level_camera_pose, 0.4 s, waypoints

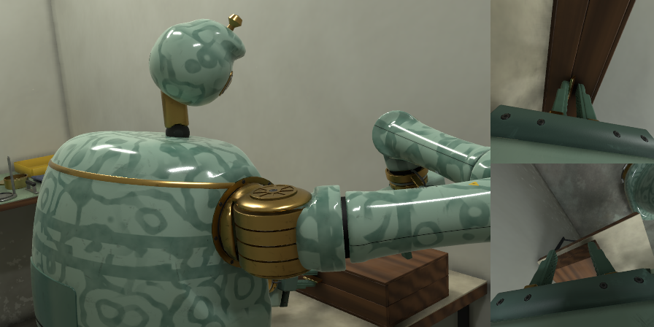R 281 388 1008, 19 97 13, -93 22 -29, 55. L 97 527 1220, 76 30 58, 24 -95 18, 14. Base. Camera 586, -2 21 98, 100 8 0
R570597502519597513407522471055 L524632555576530558524405518014 B500500500

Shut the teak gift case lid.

R571597502 L525632555576531558525405518014
